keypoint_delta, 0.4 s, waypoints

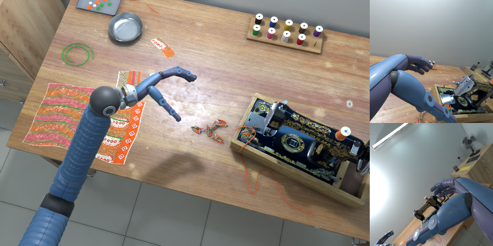R 270 841 -169, -38 6 92, 93 0 38, 116, tips 15 -27 139, 23 111 142, 6 111 142, -11 111 137. L -24 1029 457, 89 35 -28, -31 3 -95, 116, tips 15 27 139, 23 -111 142, 6 -111 142, -11 -112 137. Camera 1337, -2 94 34, 100 2 0

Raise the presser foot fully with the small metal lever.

R500500500 L641573546464518482497524469
